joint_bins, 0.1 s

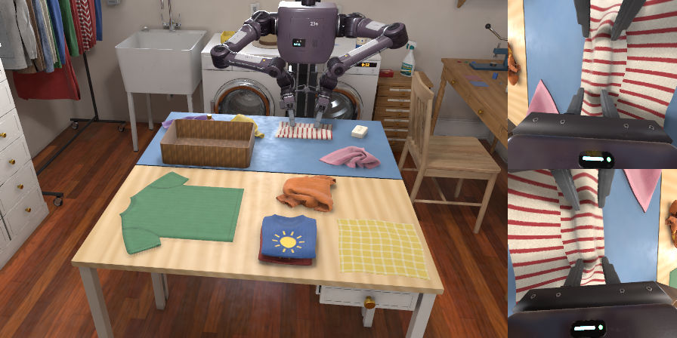R joints 63 39 -83 113 -59 -45 52, 486 -42 48, 50 21 -84, 86 0 51, 35. L joints 96 35 -121 116 -42 -33 68, 490 67 47, 51 -20 -84, -86 -1 -51, 31. Torso joints 704. Base. Camera 2268 -43 870, -85 -8 -51, -10 99 0

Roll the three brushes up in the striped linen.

128 128 128 128 127 128 129 81 128 128 128 128 128 128 128 79 128 128 128 128
